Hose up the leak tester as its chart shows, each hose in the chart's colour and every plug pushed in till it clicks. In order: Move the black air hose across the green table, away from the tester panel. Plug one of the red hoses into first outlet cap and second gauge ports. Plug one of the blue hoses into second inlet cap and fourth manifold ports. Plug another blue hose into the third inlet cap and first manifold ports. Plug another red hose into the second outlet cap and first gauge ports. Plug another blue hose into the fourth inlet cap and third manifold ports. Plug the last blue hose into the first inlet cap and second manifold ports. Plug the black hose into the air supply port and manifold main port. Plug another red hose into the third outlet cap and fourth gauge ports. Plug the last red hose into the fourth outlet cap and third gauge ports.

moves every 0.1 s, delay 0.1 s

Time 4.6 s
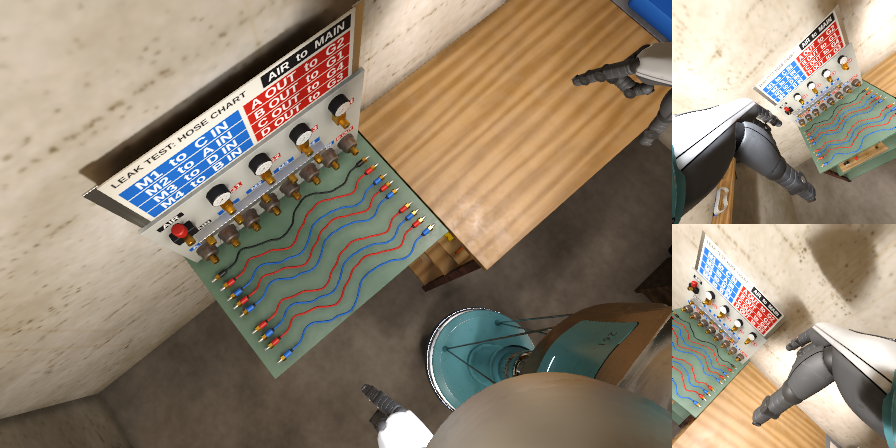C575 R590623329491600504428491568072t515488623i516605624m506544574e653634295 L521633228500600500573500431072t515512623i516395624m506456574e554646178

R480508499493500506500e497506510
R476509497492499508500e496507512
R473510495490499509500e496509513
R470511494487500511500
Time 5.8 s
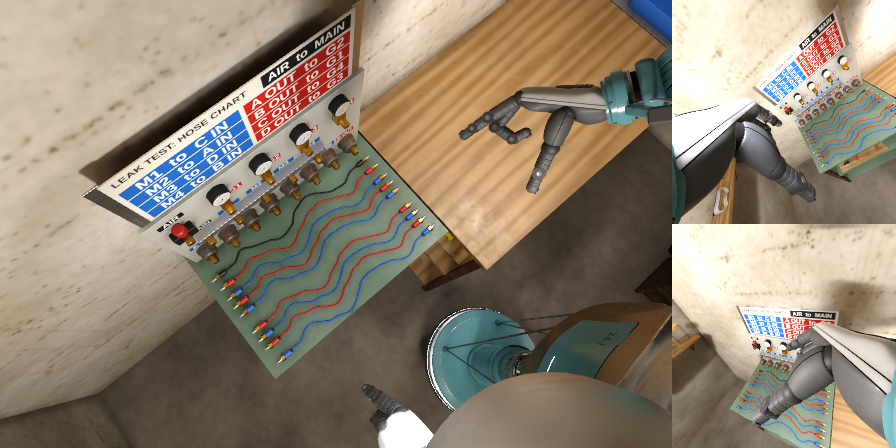C575 R554633313451562438430514570072t515488623i516605624m506544574e647650315 L521633228500600500573500431072t515512623i516395624m506456574e554646178

R486493485458500511500
R492491489454500508500
R497496495450498505500
R502502501446495501500e504545526
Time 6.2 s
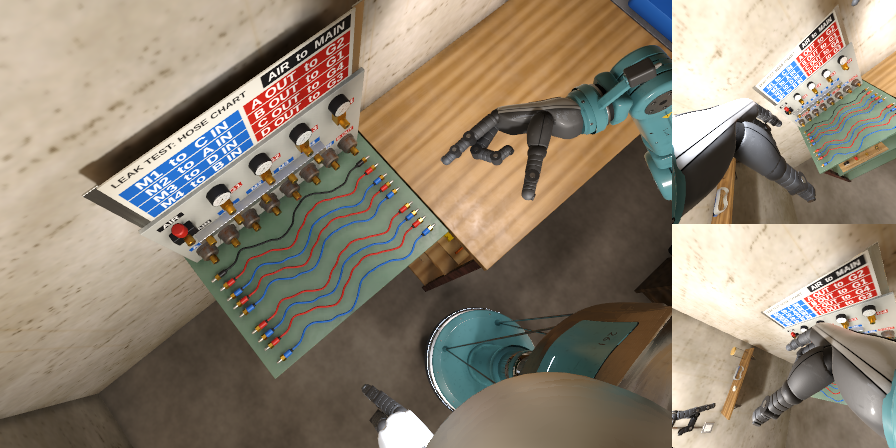C575 R549628306446506416426545551072t515488623i516605624m506544574e646663325 L521633228500600500573500431072t515512623i516395624m506456574e554646178

R508506510443493498500
R514507517441492496500
R519509523440490494500
R523511529440488492500
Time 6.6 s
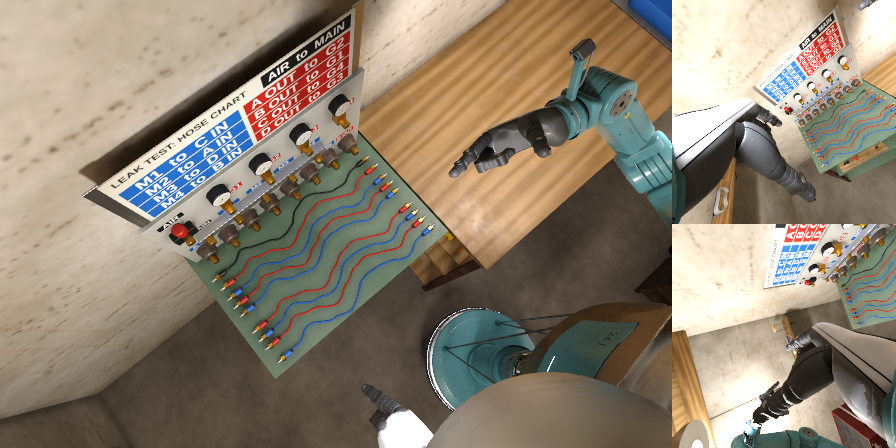C575 R553628312452441435427568492072t515488623i516605624m506544574e648684336 L521633228500600500573500431072t515512623i516395624m506456574e554646178

R524521532443486491500
R516546526454484489500
R507570517465483487500
R504580510470483487500e519558493
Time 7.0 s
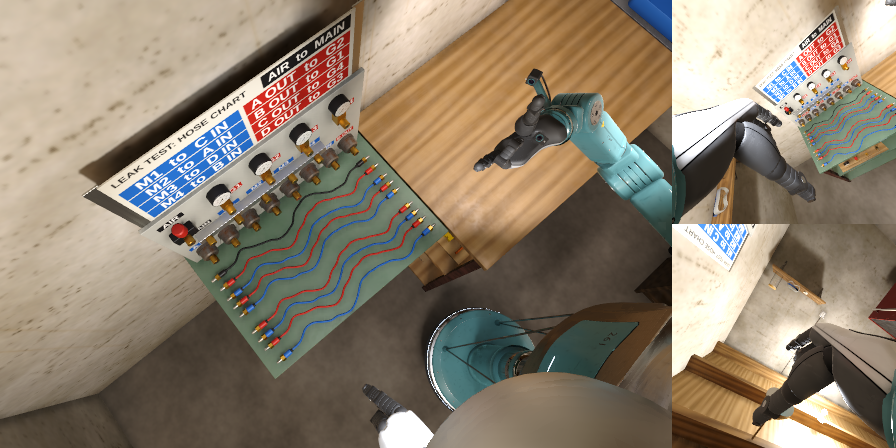C575 R561641326448417481447549431072t515488623i516605624m506544574e655708341 L521633228500600500573500431072t515512623i516395624m506456574e554646178

R507580505471484488500e524554490
R512577502470485488500e527552487
R516575501469485488500e530549483
R519572499469486489500e532545480
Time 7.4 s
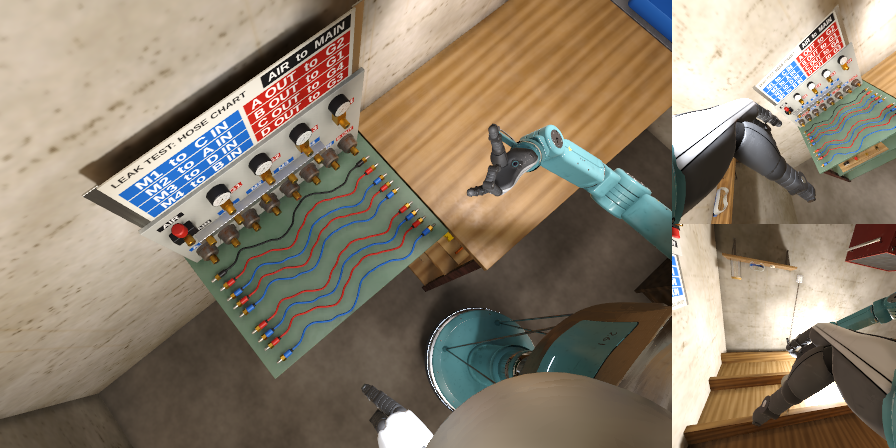C575 R565675329434425503473520406072t515488623i516605624m506544574e666732337 L521633228500600500573500431072t515512623i516395624m506456574e554646178

R522569496469487490500e535540478
R521560500468491489500e536533479
R513543515464498485500e532522484
R506530529461504481500e527513490
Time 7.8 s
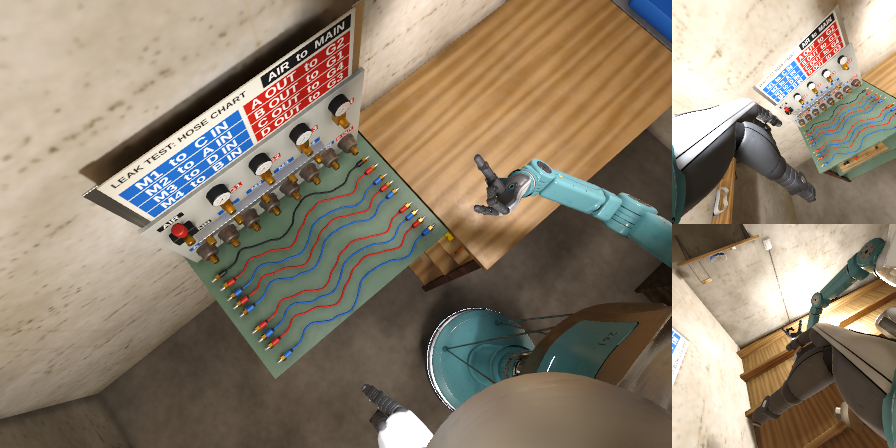C575 R573703331420445524487476404072t515488623i516605624m506544574e681749328 L521633228500600500573500431072t515512623i516395624m506456574e554646178

R506529532460506480500e525509493
R509533529460506481500e525507493
R513536524460507483500
R516538518461507484500
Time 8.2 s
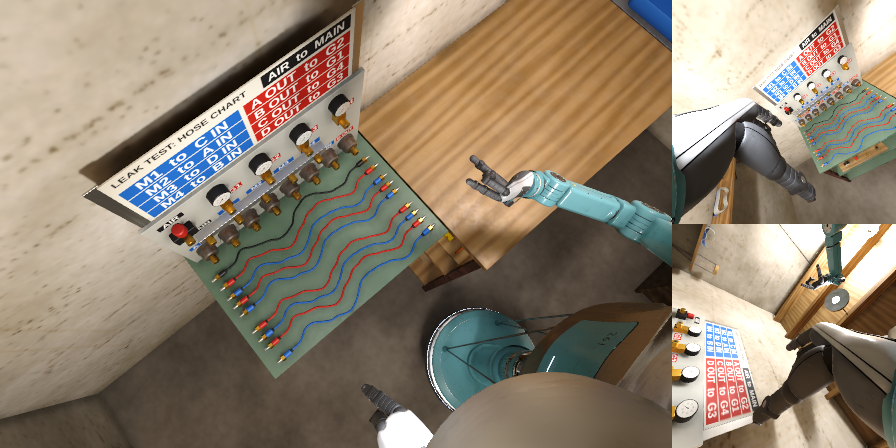C575 R576720346414500551464430439072t515488623i516605624m506544574e695755324 L521633228500600500573500431072t515512623i516395624m506456574e554646178

R518540513462507485500
R520540508464508485500e521502493
R522540504466508486500e521501494
R524538500467509487500e520500494
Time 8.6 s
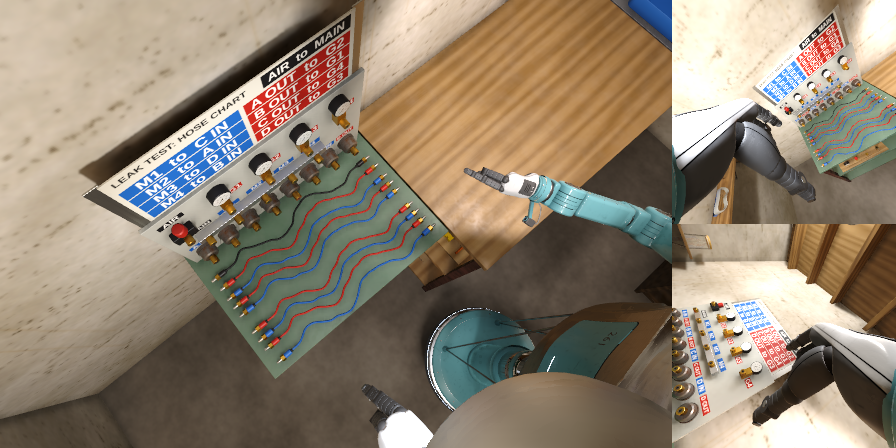C575 R584737349423541549444420480072t515488623i516605624m506544574e702756322 L521633228500600500573500431072t515512623i516395624m506456574e554646178

R525537497469509488500e518500494
R526534494472509489500e517499495
R526525495478510489500e515498497
R525513500486512491500e511496500
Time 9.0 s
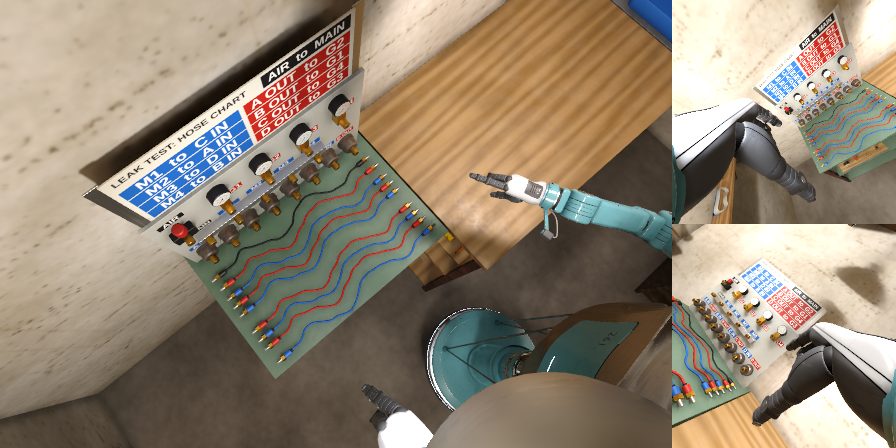C575 R595753347439572533431431522072t515488623i516605624m506544574e710756319 L521633228500600500573500431072t515512623i516395624m506456574e554646178

R523506504491512492500e509495502
R522504505493512493500e507496502
R521502504494511494500e506496502
R520501504495510495500e506496502
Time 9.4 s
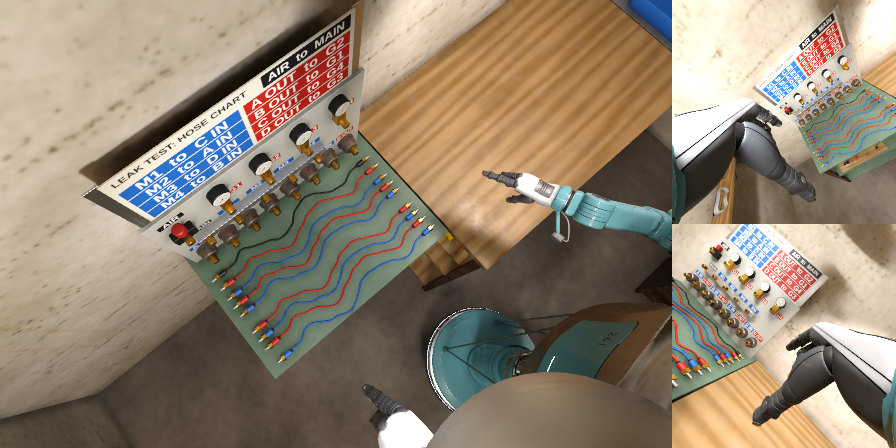C575 R607757349455583531430445545072t515488623i516605624m506544574e715753320 L521633228500600500573500431072t515512623i516395624m506456574e554646178

R517500503496510496500e505496502
R515500502497509497500e504497501
R513500502497507498500e504498501
R511500501497506498500e503499501
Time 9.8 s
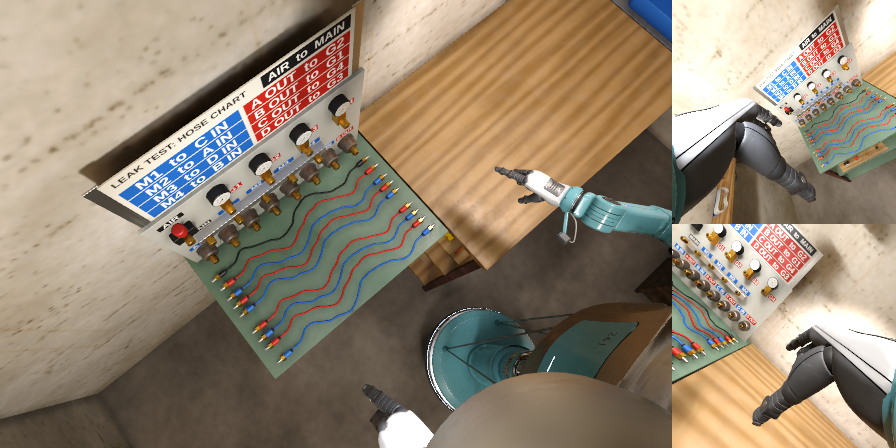C575 R613757350462587532433450555072t515488623i516605624m506544574e717752320 L521633228500600500573500431072t515512623i516395624m506456574e554646178

R509500501498505498500e502499501
R506499501
R503500500500501499500
hold
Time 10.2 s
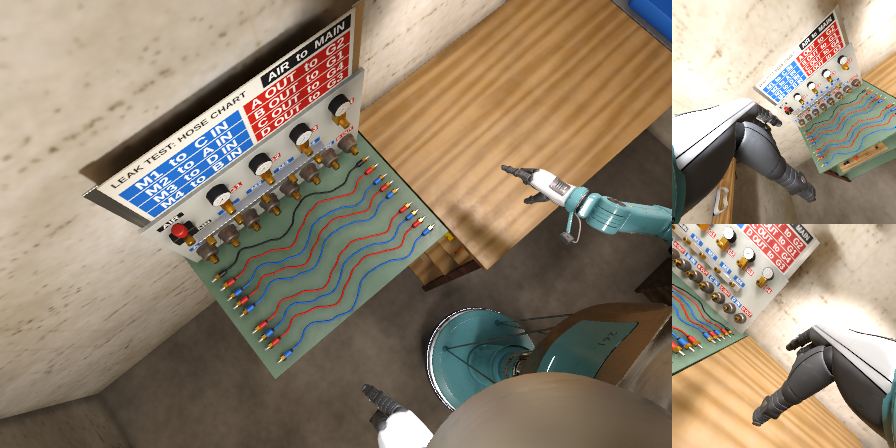C575 R617757350466588532436453560072t515488623i516605624m506544574e718752321 L521633228500600500573500431072t515512623i516395624m506456574e554646178

hold
hold
hold
L499502502499500500500
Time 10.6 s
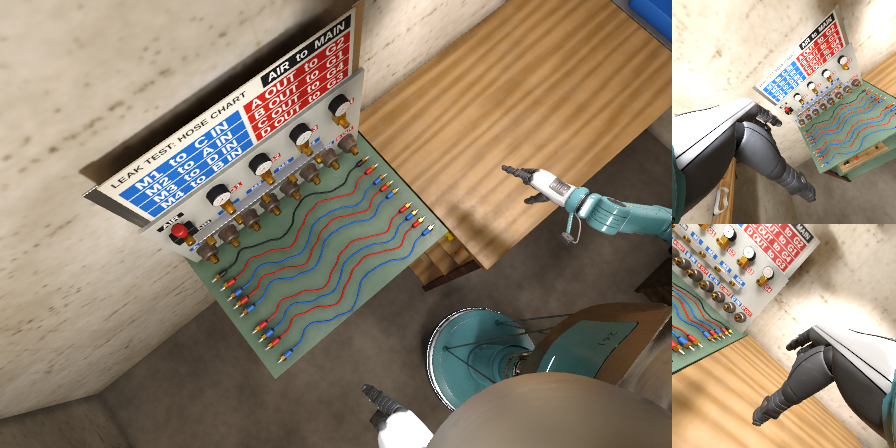C575 R617757350466588532436453561072t515488623i516605624m506544574e718752321 L521633228500600500573500431072t515512623i516395624m506456574e554646178

L498506506498501501500
L496510511497502501500
L495514514496503502500
L494518517496503502500e490510510
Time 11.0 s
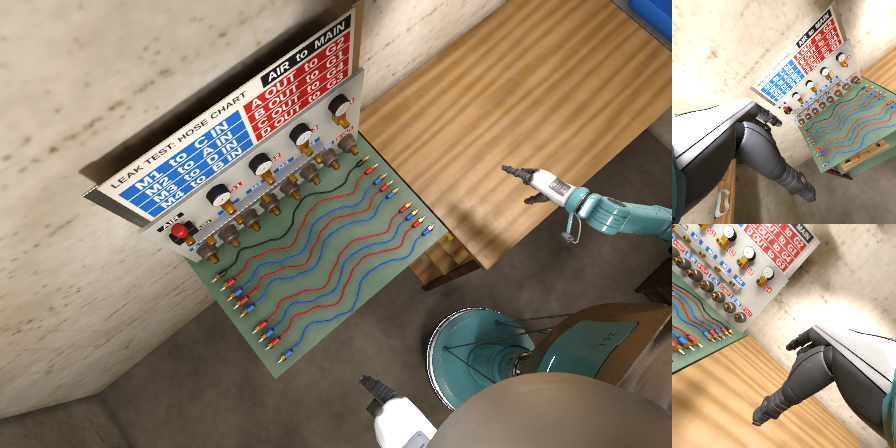C575 R617757350466588532436453561072t515488623i516605624m506544574e718752321 L519637231498600496571498430072t515512623i516395624m506456574e552647180

L493522521495504502500e488513512
L493526525494506503500e488514513
L494530527494507503500e487516514
L494534528493507503500e487520515
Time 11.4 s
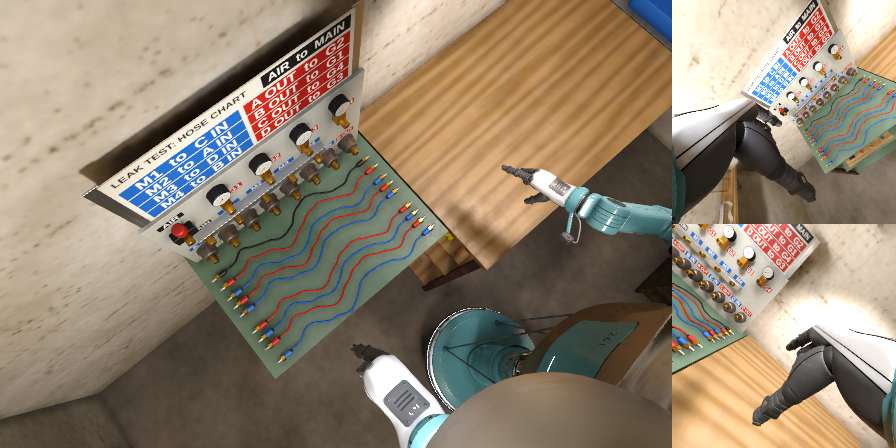C575 R617757350466588532436453560072t515488623i516605624m506544574e718751321 L516646240494599489566495425072t515512623i516395624m506456574e549652183

L495539530493508504500e486523515
L496543531494509504500e485526516
L498546531494510503500e486530515
L501549531495511503500e487531514
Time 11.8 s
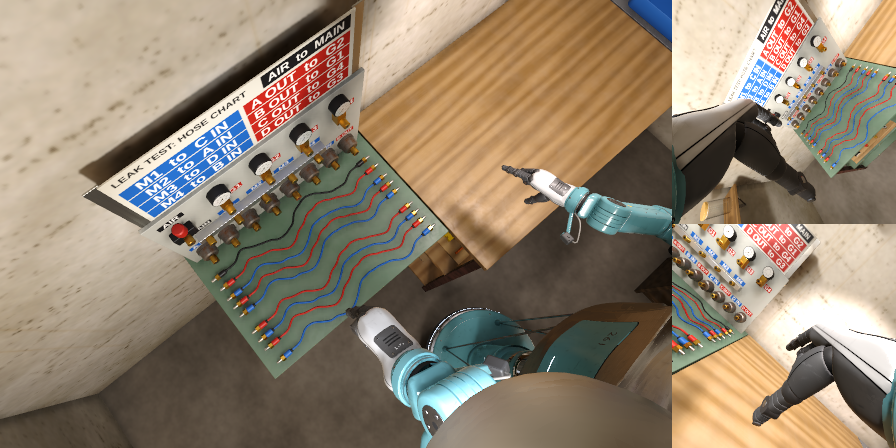C575 R617757350466588532436453561072t515488623i516605624m506544574e718752321 L514663252487597480557491418072t515512623i516395624m506456574e542661190

L504552530495512504500e488535513
L506554528497512503500e488541513
L507556526499511502500e490542509
Re500499499 L505556523501507502500e492544506
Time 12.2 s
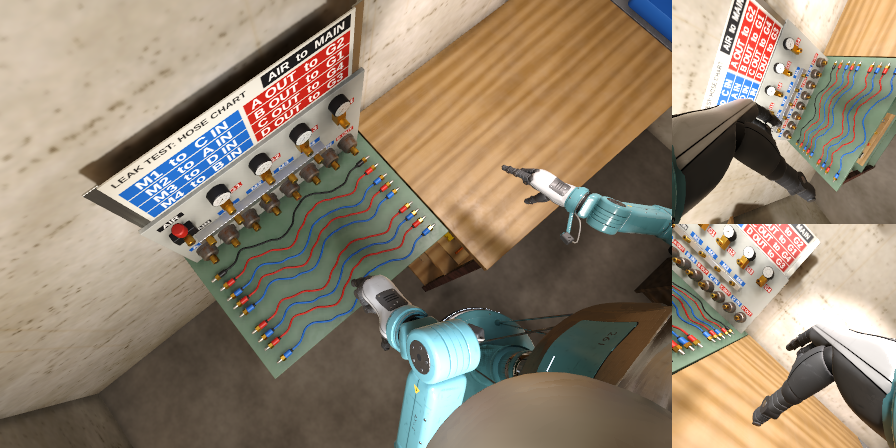C575 R617757350466588532436453561072t515488623i516605624m506544574e718752321 L515686265479595477543488410072t515512623i516395624m506456574e537677196

R500500500 L502556520503502502500e494547503
Re501497498 L501554517507498502500e497548500
L500555514508496501500e500550497
L501551511509495501500e503548494
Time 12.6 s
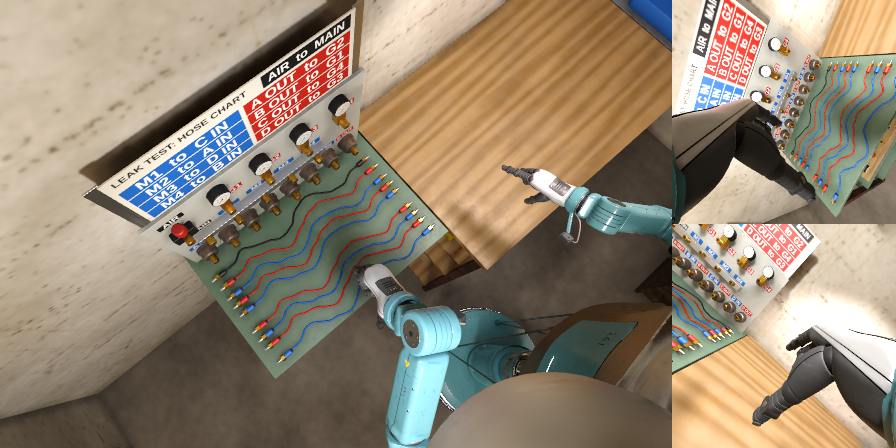C575 R617757351466588532436453560072t515488623i516605624m506544574e718752321 L516710273476596484541495409072t515512623i516395624m506456574e534696198

L504551508510495500500e506548491
L506547505511495500500e509546488
L508543502511494501500e511544485
L509540498510494501500e513542484
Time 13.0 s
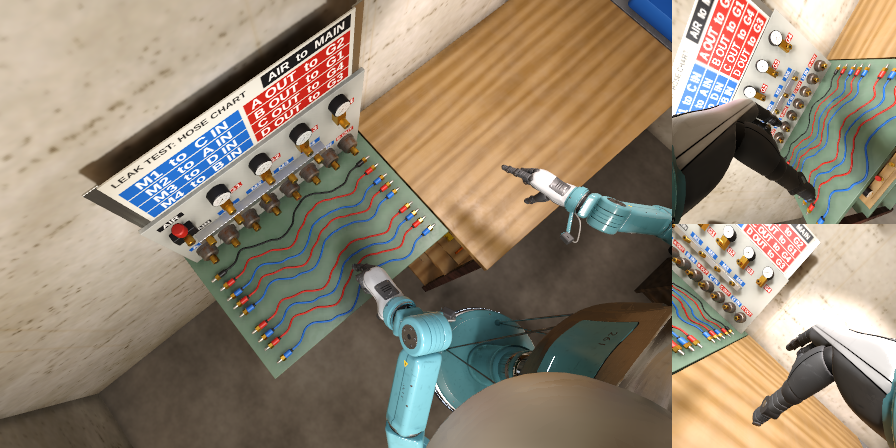C575 R617757350466588532436453560072t515488623i516605624m506544574e718751320 L517730277475597496548509413072t515512623i516395624m506456574e537716194

L510536496510495500500e515539482
L510531494511495500500e517535480
L511527491511495501500e519532479
L511523489510495501500e520529478
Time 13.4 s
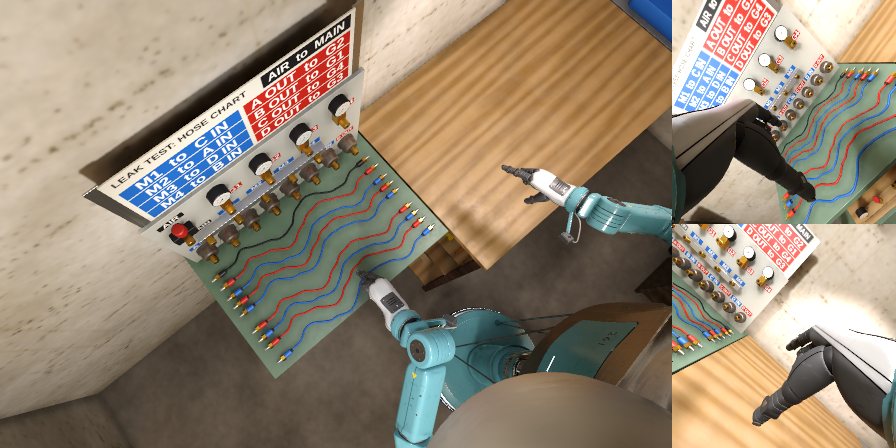C575 R617757350466588532436453560072t515488623i516605624m506544574e718752321 L522745276474596510555523419072t515512623i516395624m506456574e543733186

L511520488509495501500e520525479
L510517488508495501500e519522479
L510514487508495501500e519518479
L510511486508496501500e518515479
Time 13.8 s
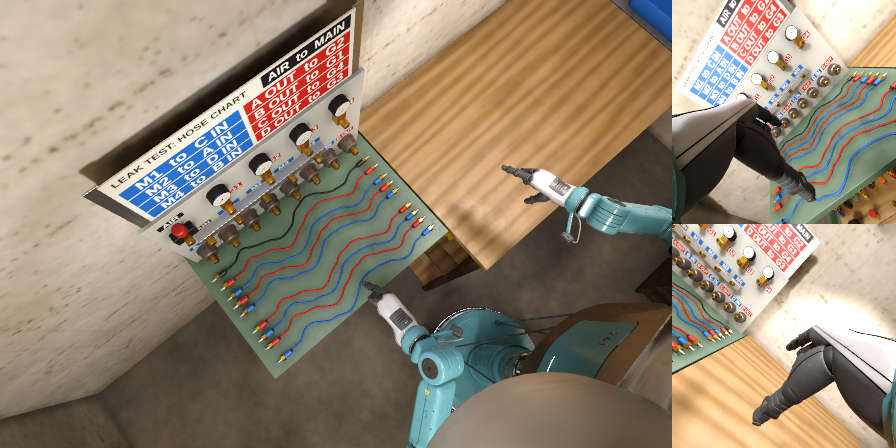C575 R617757350466588532436453561072t515488623i516605624m506544574e718752321 L526753271471594520560534427072t515512623i516395624m506456574e552744177

L509508487507497501500e517513481
L508506488506497501500e516511483
L507504489505497501500e515508485
L506503489504497501500e513506487
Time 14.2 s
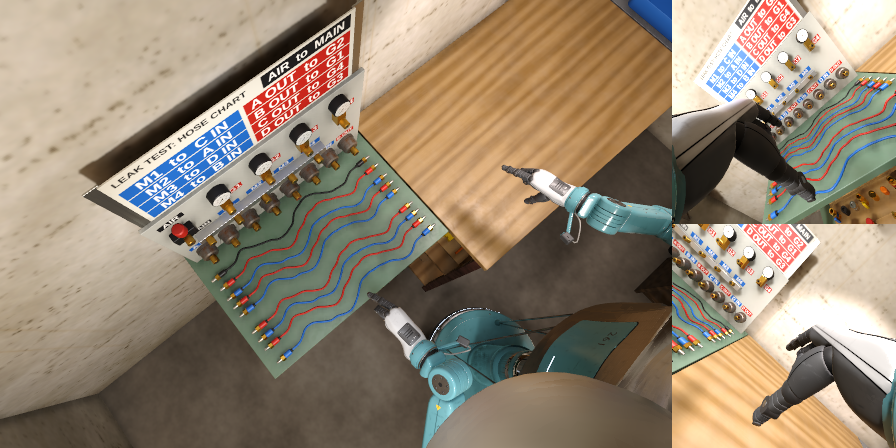C575 R617757350466588532436453560072t515488623i516605624m506544574e718752321 L530756266469591528563542435072t515512623i516395624m506456574e560750169

L506503491503498501500
L505502493503499501500
L503501495502499501500
L502500497
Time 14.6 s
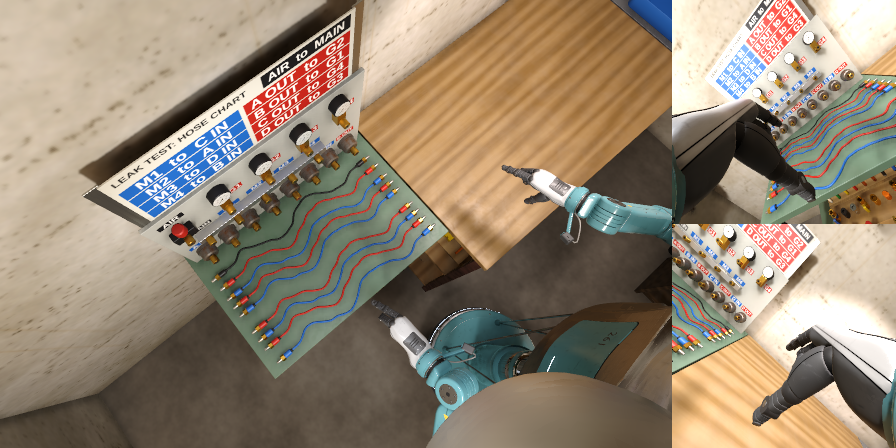C575 R617757350466588532436453560072t515488623i516605624m506544574e718752321 L532757262466589532564546438072t515512623i516395624m506456574e564752164

L501500498
hold
hold
hold
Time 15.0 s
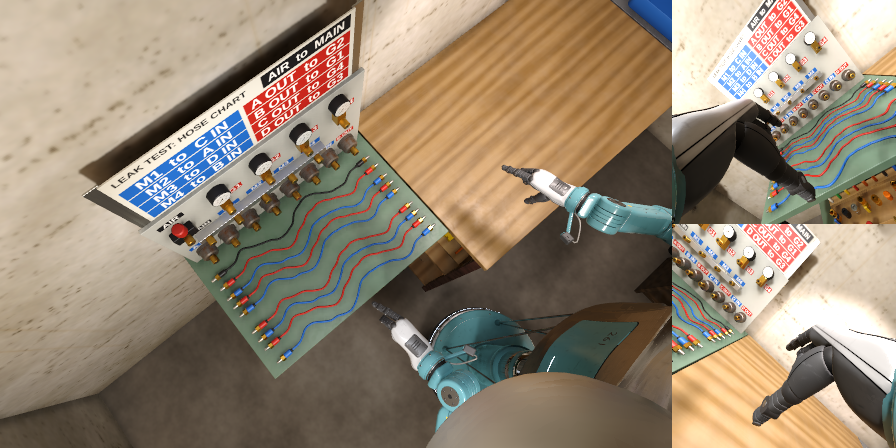C575 R617757350466588532436453561072t515488623i516605624m506544574e718752321 L533757262466588532564547439072t515512623i516395624m506456574e565752162

B501501500
B506506499
B513512497
B520519496
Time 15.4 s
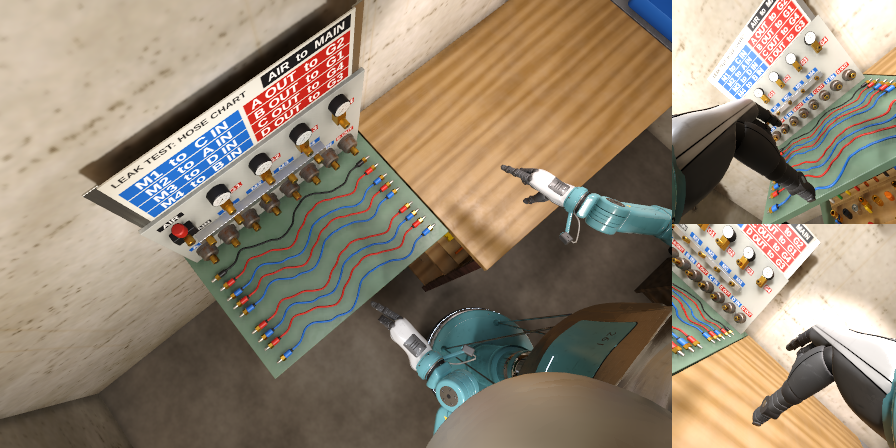C575 R616757350466588532436453561072t515488623i516605624m506544574e717752320 L531756262466588532563547439072t515512623i516395624m506456574e564752162

B527526495
B533532494
B537536493
B541540492
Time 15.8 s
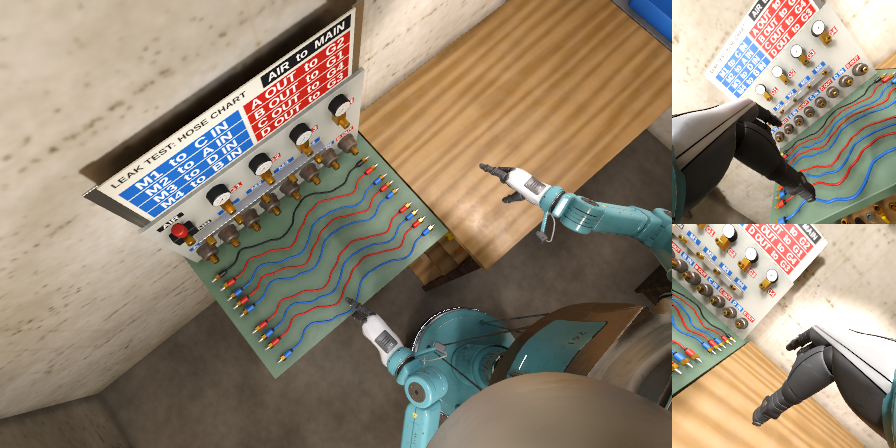C575 R597757351467588533437453562072t515488623i516605624m506544574e697752319 L511757264467588533562547437072t515512623i516395624m506456574e541752164

B545543491
B548545491
B549546490
B548546490
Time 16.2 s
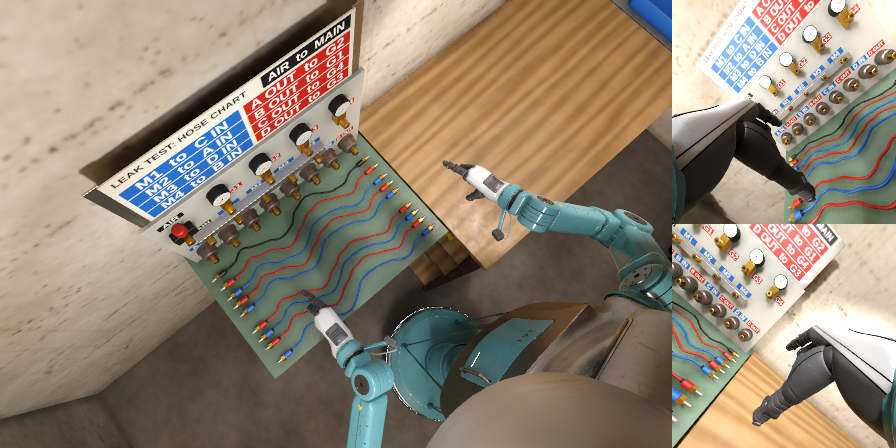C575 R575757353468588534438453563072t515488623i516605624m506544574e678752318 L487757268467588534561547436072t515512623i516395624m506456574e519752167

B547545491
B545543492
B542540492
B538537492
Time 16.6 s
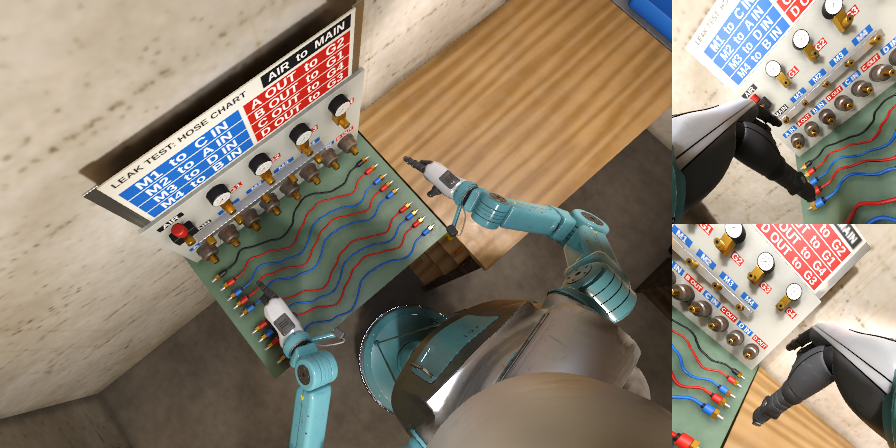C575 R547757355469588535440453565072t515488623i516605624m506544574e646752318 L456757273469588535559547434072t515512623i516395624m506456574e481752172

B534532493
B528526495
B521520496
B514514497
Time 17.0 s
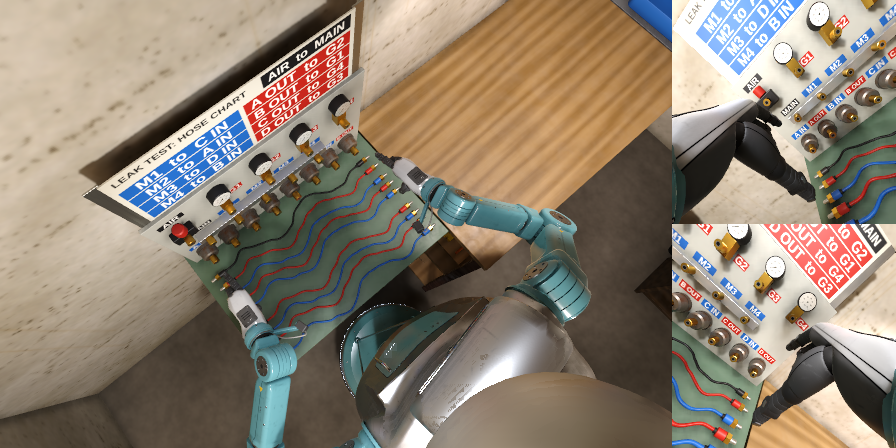C575 R533757357470588535441453566072t515488623i516605624m506544574e632752318 L440757276469589535558547433072t515512623i516395624m506456574e466752174

B508508498
hold
hold
hold
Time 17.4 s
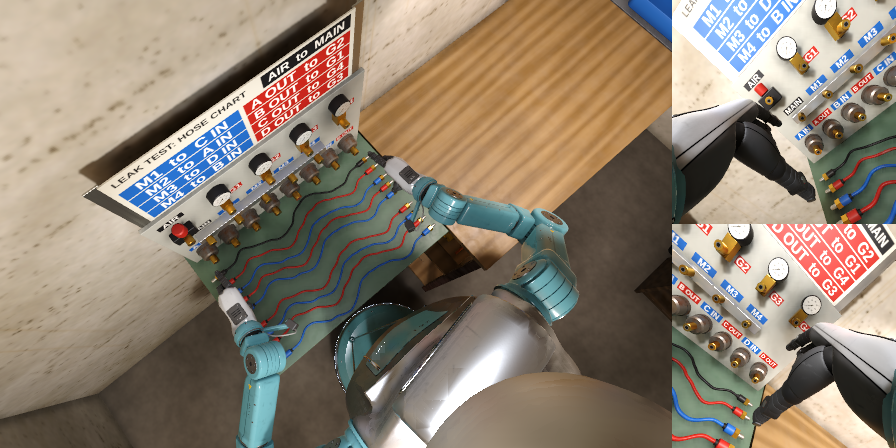C575 R529757357470588536442453567072t515488623i516605624m506544574e627752318 L437757277469588535557547433072t515512623i516395624m506456574e459752175

L500500500
hold
hold
hold
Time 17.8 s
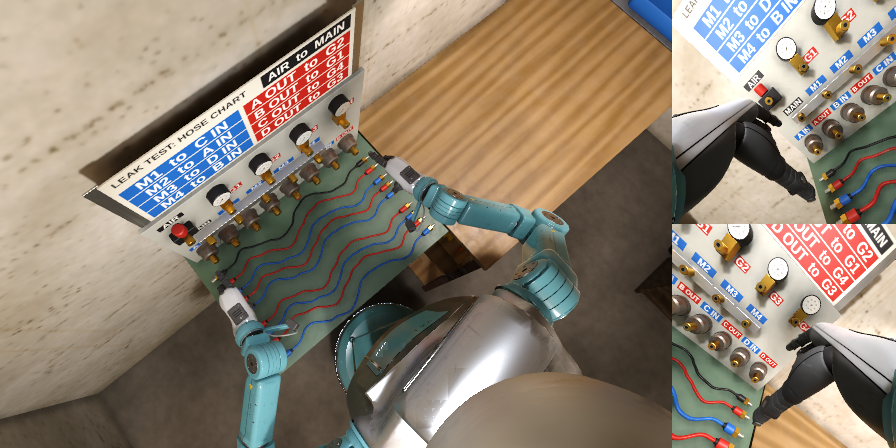C575 R530757357470588536442453567072t515488623i516605624m506544574e627752318 L437757277469588535557547433072t515512623i516395624m506456574e460752175

R500501501501500499500t500503501i500492502 L500501501499500501500t500497501i500508502
R499503501501499498500t500508501i500487501 L499503501498500501500t500492501i500513501
R498506502502498496500t500511501i500484501 L498506503497501502500t500489501i500516501
R497508504503498495500t500511501i500488500 L498508504495501503500t500489501i500512500
